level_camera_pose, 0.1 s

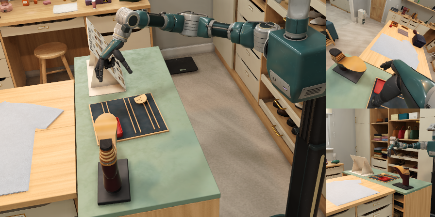R -233 789 1428, 19 94 -27, -97 14 -19, 96, tips 15 -12 123, 24 105 124, 6 106 125, -10 40 66, -22 39 60. Base. Camera 1129, -3 56 83, 100 6 0
R442697607519594473403514481096t500500500i500500500m500500500r500500500l500500500 B500500500

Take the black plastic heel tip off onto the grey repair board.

R437701590519596477402515484096i499500500
